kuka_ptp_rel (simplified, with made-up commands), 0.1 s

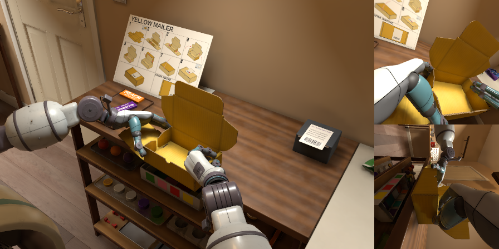R joints 51 48 -41 116 43 -20 -50, 744 -109 906, 88 12 -46, 2 96 28, 1, tips 21 47 153, 29 69 155, 6 66 154. L joints 54 43 -34 102 76 -43 47, 741 95 881, -9 -86 -50, -99 3 12, 119, tips 17 19 147, 31 -137 147, 7 -139 151. Torso joints 446. Base. Camera 56 -507 1624, 66 47 -59, 59 -81 1

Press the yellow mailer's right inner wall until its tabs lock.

R: GRIP(0.3)
